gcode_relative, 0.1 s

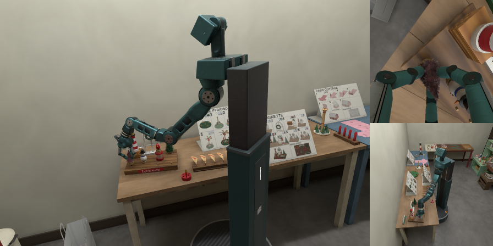R 606 198 108, 10 -13 -99, -45 -89 7, 25, tips 0 -23 152, 17 10 152, -18 10 152. Base. Camera -535 863 783, 64 -68 -36, -75 -65 -10

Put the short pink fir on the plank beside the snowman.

G91 G1 X-0.4 Y0.0 Z-1.5 A0.0 B0.0 C0.0 S9.9
